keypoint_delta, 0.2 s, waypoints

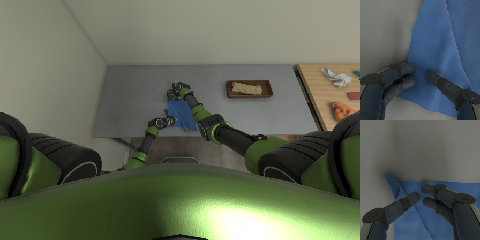R -45 906 533, 4 96 29, 100 -5 5, 2, tips 0 -9 141, 12 10 144, -12 11 144. L -73 939 362, 0 91 42, 98 -8 17, 19, tips 0 20 145, 12 -18 146, -12 -14 144. Base. Head 0 69. Camera 1759, 0 93 36, 100 0 0

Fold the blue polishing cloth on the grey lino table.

R526500501481502491507502493t500490504i500507503m500506503 L500502499504500501495501500t500500500i500501499m500496502 E501500
